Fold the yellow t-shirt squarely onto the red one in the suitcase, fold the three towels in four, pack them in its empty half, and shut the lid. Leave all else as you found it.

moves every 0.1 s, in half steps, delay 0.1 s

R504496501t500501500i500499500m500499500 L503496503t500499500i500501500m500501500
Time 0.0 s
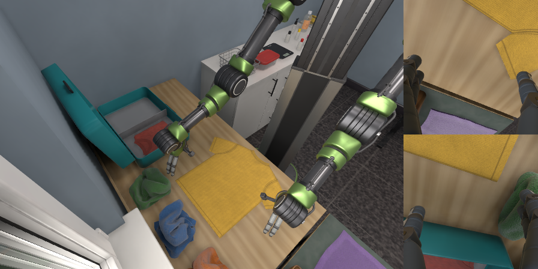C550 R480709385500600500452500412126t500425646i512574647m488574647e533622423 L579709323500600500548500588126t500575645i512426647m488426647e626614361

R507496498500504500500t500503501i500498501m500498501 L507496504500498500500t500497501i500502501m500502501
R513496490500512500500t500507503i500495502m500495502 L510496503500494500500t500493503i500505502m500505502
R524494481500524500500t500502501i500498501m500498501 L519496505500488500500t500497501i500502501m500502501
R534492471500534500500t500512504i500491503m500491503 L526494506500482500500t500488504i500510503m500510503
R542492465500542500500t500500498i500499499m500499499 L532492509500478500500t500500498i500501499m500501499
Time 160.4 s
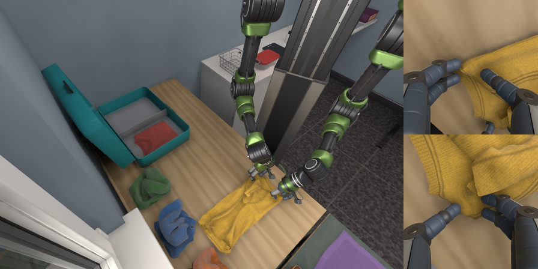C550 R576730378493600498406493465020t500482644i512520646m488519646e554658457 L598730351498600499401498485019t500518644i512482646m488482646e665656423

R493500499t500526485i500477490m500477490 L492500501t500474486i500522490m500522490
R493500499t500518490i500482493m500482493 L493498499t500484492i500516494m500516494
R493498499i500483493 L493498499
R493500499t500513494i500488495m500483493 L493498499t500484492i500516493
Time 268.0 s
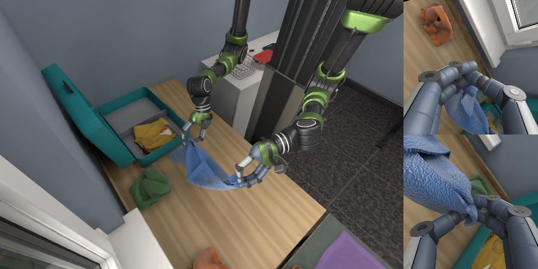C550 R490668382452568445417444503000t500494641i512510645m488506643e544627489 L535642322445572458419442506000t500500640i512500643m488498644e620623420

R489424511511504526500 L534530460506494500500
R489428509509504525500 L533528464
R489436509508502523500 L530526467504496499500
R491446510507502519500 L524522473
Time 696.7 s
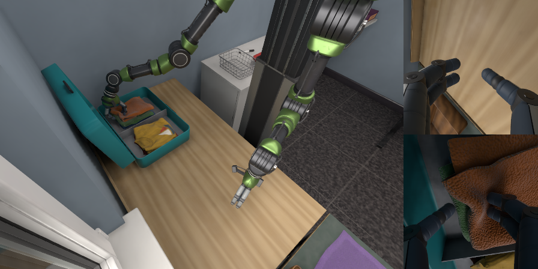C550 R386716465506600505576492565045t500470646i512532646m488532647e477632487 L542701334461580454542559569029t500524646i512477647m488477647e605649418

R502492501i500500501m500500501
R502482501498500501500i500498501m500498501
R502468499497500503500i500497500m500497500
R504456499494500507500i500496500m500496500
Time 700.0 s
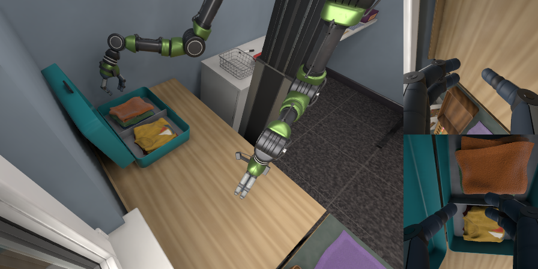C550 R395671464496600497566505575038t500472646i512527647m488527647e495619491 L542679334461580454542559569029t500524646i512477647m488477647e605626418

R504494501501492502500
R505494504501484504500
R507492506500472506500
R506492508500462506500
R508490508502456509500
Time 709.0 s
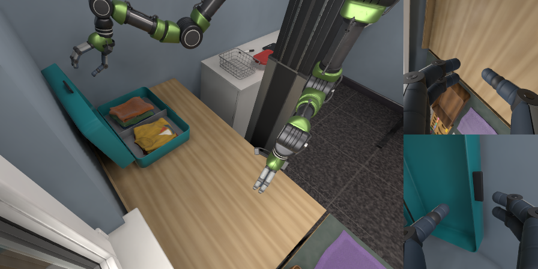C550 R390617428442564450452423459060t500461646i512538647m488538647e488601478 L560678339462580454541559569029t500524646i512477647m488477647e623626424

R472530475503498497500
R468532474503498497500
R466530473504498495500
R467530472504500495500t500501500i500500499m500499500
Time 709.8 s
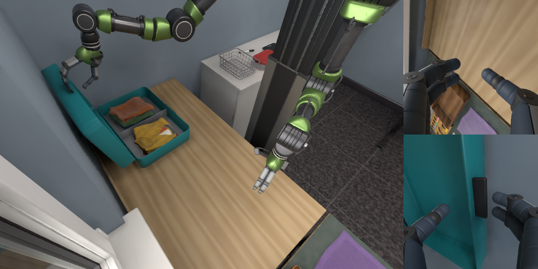C550 R380627419446568451448427455059t500462646i512537646m488537647e479589472 L560678339462580454541559569029t500524646i512477647m488477647e623626424

R484508485
hold
hold
hold
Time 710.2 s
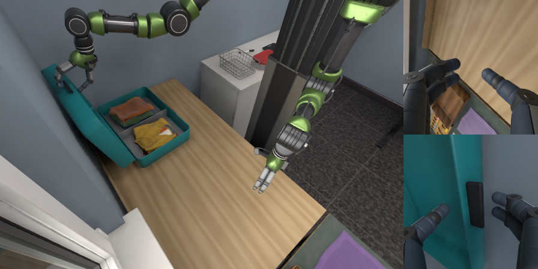C550 R377629417446570452447428455058t500462646i512537647m488537647e477584470 L560679339462580454541559569029t500524646i512477647m488477647e623626424

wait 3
R504496501
hold
R504496501
hold
hold
R504502501t500501500i500499500m500499500
R504508501t500503500i500497500m500497500
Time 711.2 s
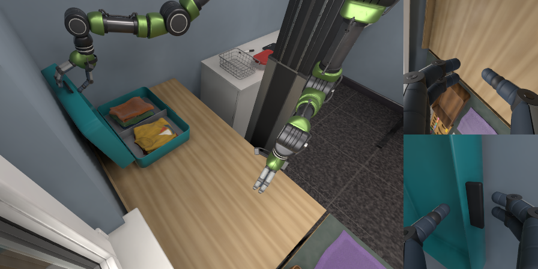C550 R377628417446569452447428455058t500462646i512537647m488537647e477584470 L560678339462580454541559569029t500524646i512477647m488477647e623626424

R506516502t500507499i500495499m500495499
R505522504t500503500i500497500m500497500
R505522504t500505499i500496499m500495499
R507518504t500506499i500495499m500494499
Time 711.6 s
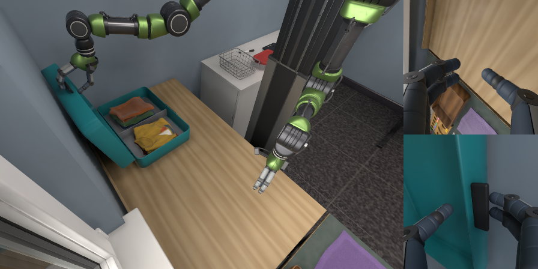C550 R377632417446569452447428455050t500466645i512533646m488533647e477585470 L560678339462580454541559569029t500524646i512477647m488477647e623626424

R512508508t500500501i500499500m500499500
R519498514t500500501
R527492522t500498501m500501501
R532488526t500499500
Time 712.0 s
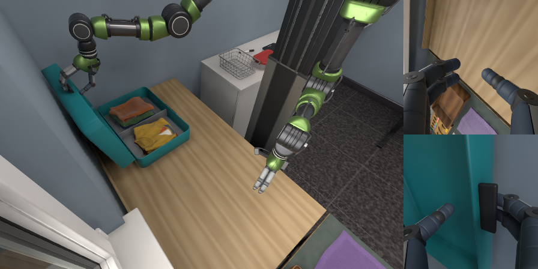C550 R379632418446569452447428455048t500468646i512533647m488533647e479588472 L560679339462580454541559569029t500524646i512477647m488477647e623626424

R537488530i500498500m500498500
R539488532t500502499i500499500m500499499
R540488535t500501500i500497500m500497500
R540488535m500497500
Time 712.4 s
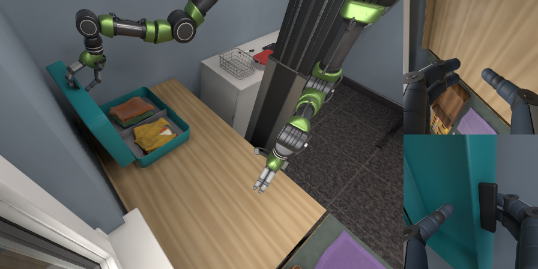C550 R384631423446569452447428455047t500469645i512533647m488533647e484595475 L560678339462580454541559569029t500524646i512477647m488477647e623626424

R540490535t500499500i500497500m500497500
R541492533499500502500t500501500i500498500m500498500
R540494535t500500499i500498500
R542494535t500501500m500498500
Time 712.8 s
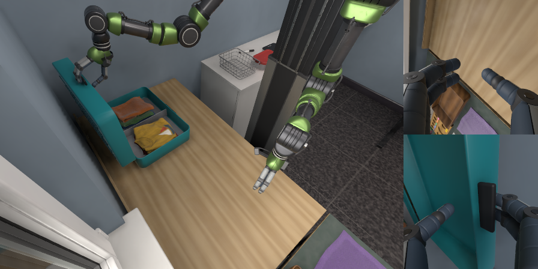C550 R390630428446569452448428455046t500469645i512531647m488531647e489601478 L560679339462580454541559569029t500524646i512477647m488477647e623626424

R542496535497500503500
R542496533
R541498533497500503500
R540498535t500501500
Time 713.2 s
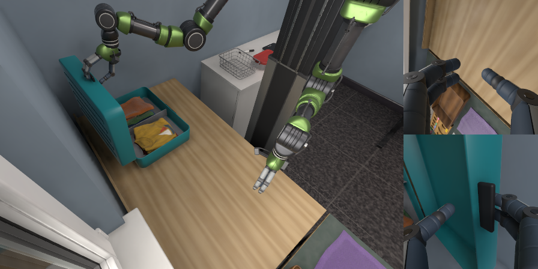C550 R396629434445568451449426456044t500469645i512530647m488530647e494607482 L560678339462580454541559569029t500524646i512477647m488477647e623626424

R540500535497500503500i500499500
R540500535m500498500
R542504535497500503500i500498500
R542504533497500503500i500499500
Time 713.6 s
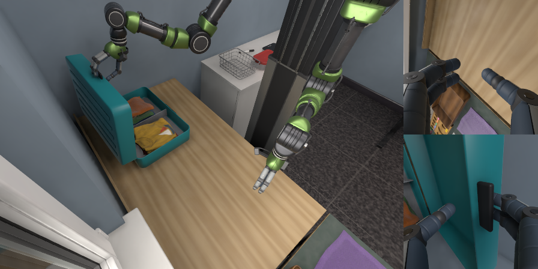C550 R402630439444566451450425457043t500470645i512530647m488529647e500612485 L560679339462580454541559569029t500524646i512477647m488477647e623626424

R541506533496500505500i500499500
R537506531496500505500m500499499
R533506528496500505500
R529504523
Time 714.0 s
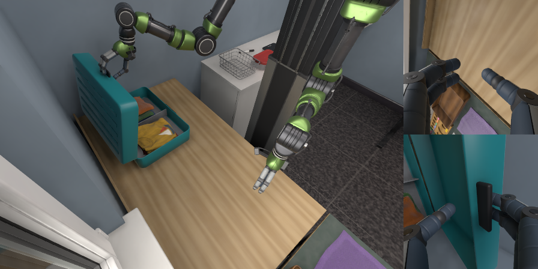C550 R408631444442564449452423458042t500470645i512529647m488529646e507616489 L560678339462580454541559569029t500524646i512477647m488477647e623626424

R520502516
hold
hold
hold
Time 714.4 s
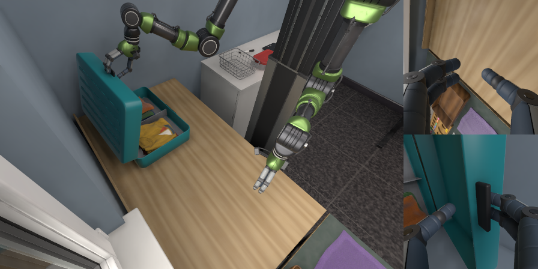C550 R410631446442563449452423458042t500470645i512529647m488529646e510618490 L560678339462580454541559569029t500524646i512477647m488477647e623626424

hold
R510500507t500502500i500498500m500499500
R519504514498500501500t500507499i500494499m500495500
R529508523497500503500t500515496i500488497m500489498
R533510528t500518494i500486496m500486497
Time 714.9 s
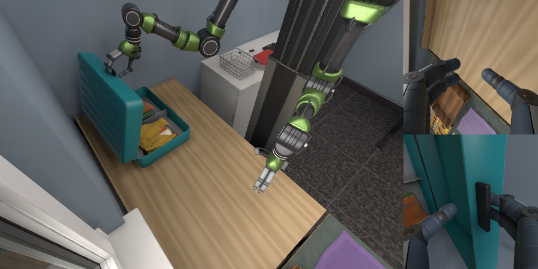C550 R412632447441563449453422459032t500476644i512525646m488525646e512619491 L560679339462580454541559569029t500524646i512477647m488477647e623626424

R537510531497500503500t500517494i500486496m500487496
R539512532497500503500t500494503i500504502m500503502
R540512535497500503500t500490504m500506502
R542512535t500489504i500507502m500507502
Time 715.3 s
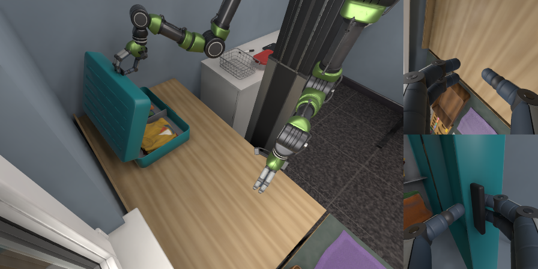C550 R417634452440561448454421460025t500479644i512521646m488521646e519622494 L560678339462580454541559569029t500524646i512477647m488477647e623626424

R542516535t500494502i500503501m500503501
R542518533499500502500t500499500i500500501m500500501
R541520533t500502499i500499500m500499500
R540520535
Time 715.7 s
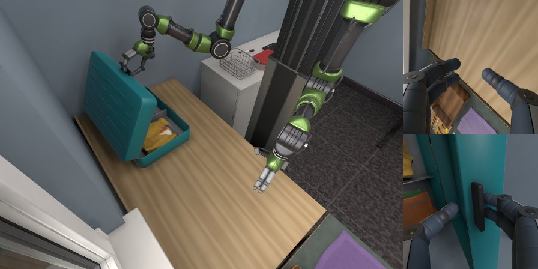C550 R424637457440560447455420461032t500474646i512524647m488524647e526624497 L560678339462580454541559569029t500524646i512477647m488477647e623626424

R538522534t500502500i500499500m500499500
R539522532t500501500i500499500m500499500
R537524531t500504499i500496499m500496499
R539526530t500508498i500493498m500493498
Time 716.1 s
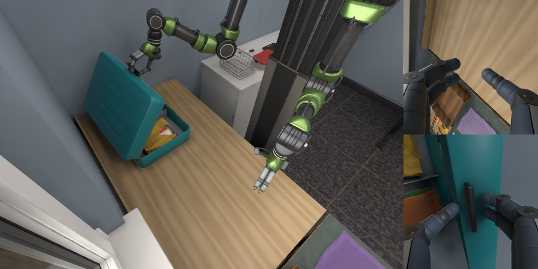C550 R429641463440560447455420461030t500476645i512522647m488522647e534626499 L560678339462580454541559569029t500524646i512477647m488477647e623626424

R537526530t500506499i500495499m500495499
R537528530t500504499
R535530529t500503500i500497500m500497500
R533532528t500504499i500497499m500497499
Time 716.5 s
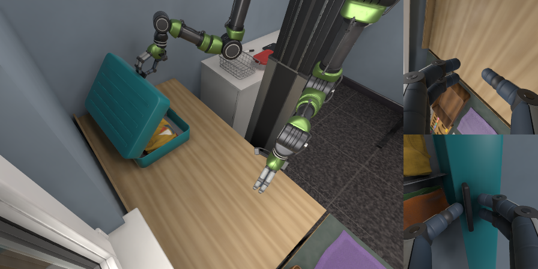C550 R435645467440560447455420461019t500481644i512517646m488517646e541627501 L560678339462580454541559569029t500524646i512477647m488477647e623626424

R531534528m500497499
R531536528t500505498i500496499m500496499
R530534525498500501500
R530534525497500503500t500505499i500496500m500496500
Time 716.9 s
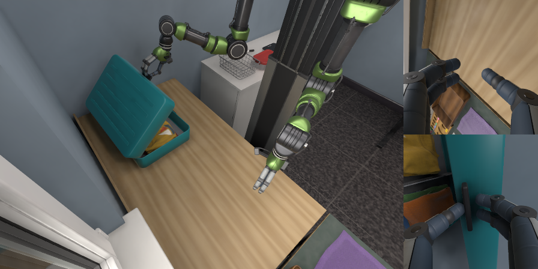C550 R440651471440560447455420461012t500485643i512513645m488513645e548627502 L560678339462580454541559569029t500524646i512477647m488477647e623626424

R527530522497500503500t500505499i500497500m500497500
R524526517497500503500t500506498i500496499m500496499
R515516513t500507498i500495499m500495499
R508508507t500507498i500495499m500495499
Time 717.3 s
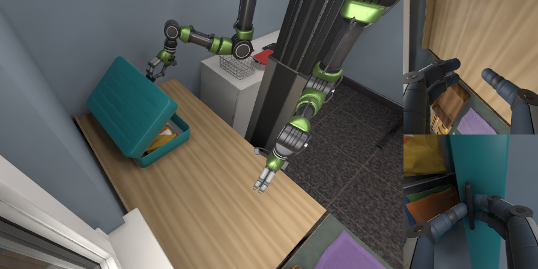C550 R443655474439558446456418462005t500488643i512510644m488510644e554627502 L560678339462580454541559569029t500524646i512477647m488477647e623626424

Rt500507498i500495499m500495499
Rt500509497i500494498m500494498
Rt500510496i500493497m500493497
Rt500511496i500492497m500492497
R505502504499500502500t500508497i500494498m500494498
R508510507t500506498i500495499m500495499
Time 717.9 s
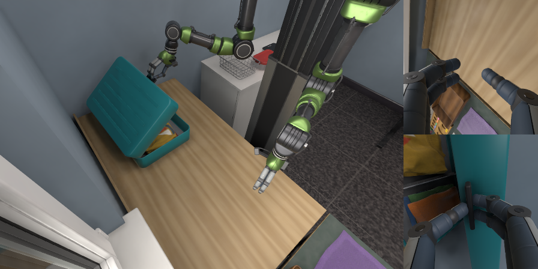C550 R443656475439557446457418462003t500489643i512509645m488510645e555627502 L560679339462580454541559569029t500524646i512477647m488477647e623626424

R514520510497500503500t500504498i500497499m500496499
R517528513496500505500t500503499i500498499m500498499
R518534516494500507500t500501500i500499500m500499500
R520538516493500508500t500501500i500501500m500501500
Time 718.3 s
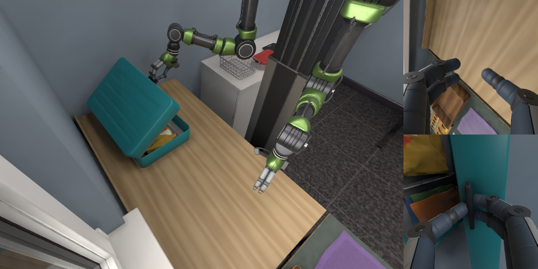C550 R446660477437555445458417464005t500488644i512510645m488510645e559626502 L560678339462580454541559569029t500524646i512477647m488477647e623626424

R522542517493500508500t500501500
R522544517493500508500
R520544516493500508500t500501500
R520544516493500508500t500502500i500499500m500499500
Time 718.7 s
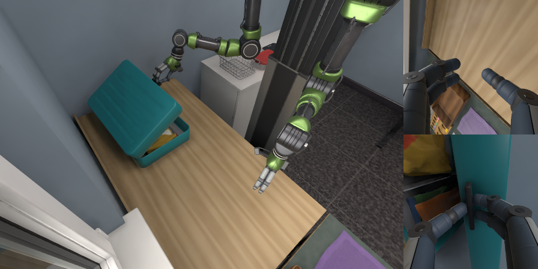C550 R449666479435550443462413467006t500487644i512511645m488511645e564626501 L560678339462580454541559569029t500524646i512477647m488477647e623626424

R520544516493500508500t500502499m500498500
R520544516493500508500
R520544516493500508500t500501499m500499500
R518544516494502507500t500501500
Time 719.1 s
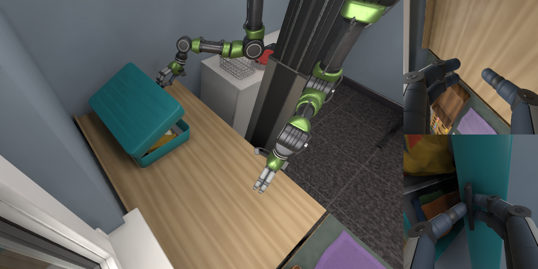C550 R451673482433545441467411470006t500487644i512510645m488510646e568625499 L560678339462580454541559569029t500524646i512477647m488477647e623626424

R518546516494502507500m500501500
R517546513494500507500
R515546513494500507500t500501500i500501501
R515546513494500507500
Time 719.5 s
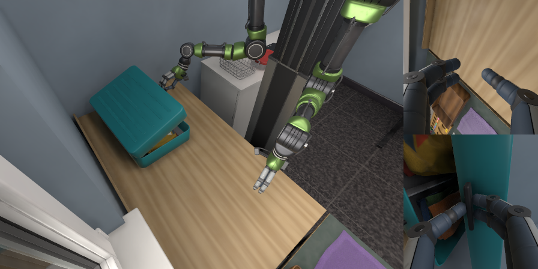C550 R454681484431540439470408474007t500486645i512510645m488511646e570624498 L560678339462580454541559569029t500524646i512477647m488477647e623626424

R513546512494500507500t500501500
R514548510t500499501i500503501m500503501
R512548510496500505500
R512548510496500505500
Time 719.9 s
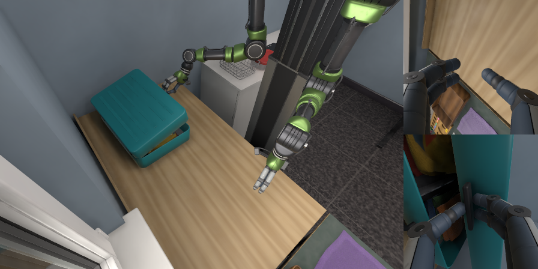C550 R456688485430536438473407476011t500484646i512512647m488512646e570624497 L560678339462580454541559569029t500524646i512477647m488477647e623626424

R510548509496502505500i500501500
R510546509496502505500t500502499
R510546507497500503500
R508544507497500503500t500503499
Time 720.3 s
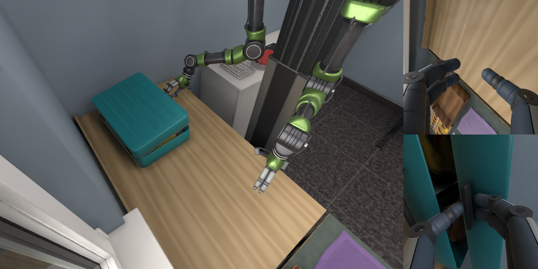C550 R457696487429533438475406478013t500484646i512513647m488513647e568625496 L560678339462580454541559569029t500524646i512477647m488477647e623626424

R508542507t500503499
R507538506498500501500
R505528504t500504499
R505516504
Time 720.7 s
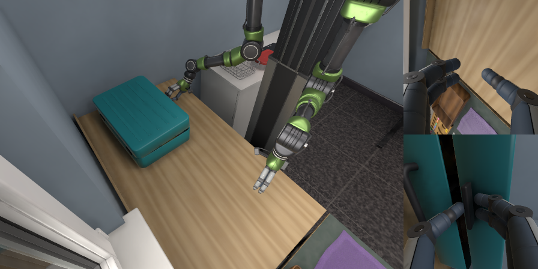C550 R458703487429531437476405480012t500484646i512513647m488513647e565625497 L560679339462580454541559569029t500524646i512477647m488477647e623626424

hold
Rt500504498
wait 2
R502500501
R504502501
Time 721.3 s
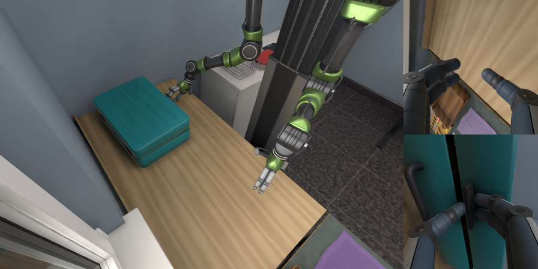C550 R458704487429531437476405480011t500486645i512513647m488513647e565625497 L560679339462580454541559569029t500524646i512477647m488477647e623626424

R503506503
R503510503
R503512503
R503512503
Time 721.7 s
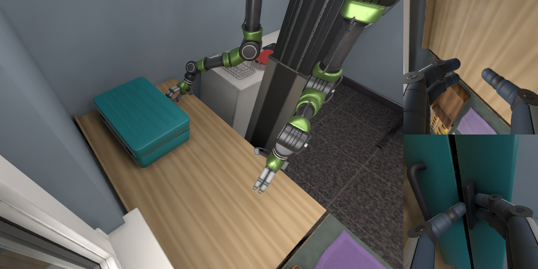C550 R458705487429531437476405480010t500486645i512513647m488513647e564626497 L560679339462580454541559569029t500524646i512477647m488477647e623626424

R503512503t500502500
R503512503
R503512503
hold
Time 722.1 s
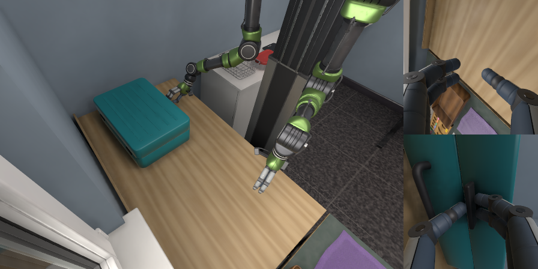C550 R458707488429531437476405480009t500487645i512513647m488513647e563626497 L560678339462580454541559569029t500524646i512477647m488477647e623626424

R504506501t500499500
hold
hold
Rt500499500m500498499
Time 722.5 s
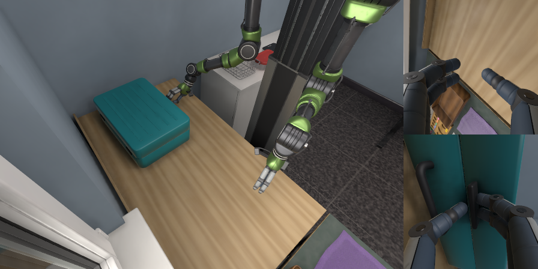C550 R459708488429531437476405480012t500486645i512515647m488515647e562626497 L560679339462580454541559569029t500524646i512477647m488477647e623626424

Ri500497499m500497499
hold
R502502501
R502504501m500496499
R502506501i500496499
R502508501
R502510501500500500500i500495499m500495499
R502512501
Ri500494498m500493498
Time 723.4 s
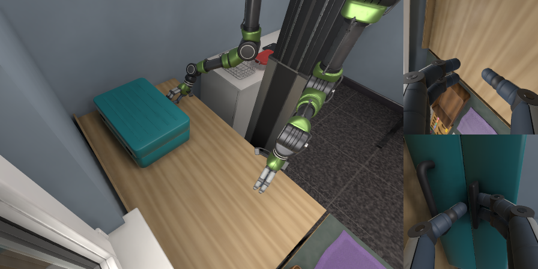C550 R459708488428531437477405480014t500486645i512516648m488517647e562626497 L560678339462580454541559569029t500524646i512477647m488477647e623626424

Ri500492498
Ri500491497m500491497
R501508498i500490497m500490497
Rm500489496
Ri500489496m500488496
Rt500498500i500490496m500490496 Lt500502500i500498500m500498500
R501504498i500490496m500490496
R502500499t500495500i500493496m500493496 Lt500503500i500496500m500496500
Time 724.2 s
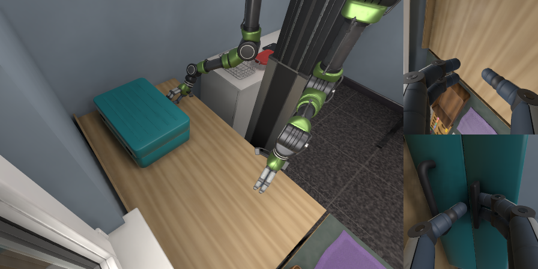C550 R459709488428530437477405480015t500485645i512517647m488517647e562626498 L560679339462580454541559569031t500525646i512477647m488477647e623626424

R506494502i500494497 Lt500504500i500496500m500496500
R509488505t500495500i500496497m500496497
R517484513504498495500t500495500i500500498m500500498 Lt500505500i500495500m500495500
R524480519509498492500i500502499m500502499 Lt500503500i500497500m500497500
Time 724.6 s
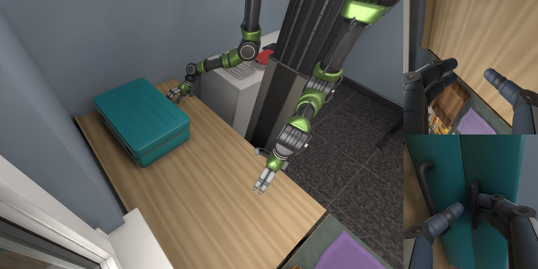C550 R459708488429531437476405480017t500480645i512514645m488514645e563626497 L560679339462580454541559569039t500529646i512473647m488473647e623626424

R528476525512496487500t500494500i500509501m500509501 Lt500506500i500493500m500493500
R528476525513496485500t500496500i500509502m500509502 Lt500503500i500497500m500497500
R523474521513496485500t500493500i500512502m500512502 Lt500507500i500493500m500493500
R516472517512496487500t500496500i500508502m500508502 Lt500503500i500497500m500497500
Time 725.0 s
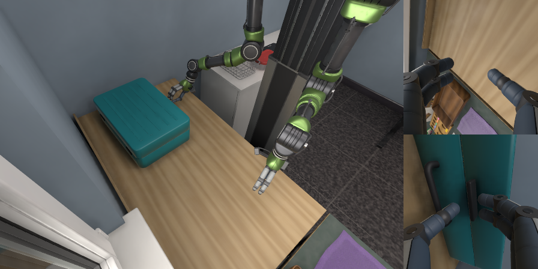C550 R463704492432540438471408473030t500474645i512521645m488521645e567625495 L560678339462580454541559569049t500534646i512468647m488468647e623626424

R511470512512496489500t500493500i500510501m500510501 Lt500507500i500493500m500493500
R508468509512496489500t500497500i500505500m500505500 Lt500503500i500497500m500497500
R506466508512496489500t500493500i500508500m500508500 Lt500506500i500493500m500493500
R504466507512496487500t500496500i500504500m500504500 Lt500503500i500496500m500496500
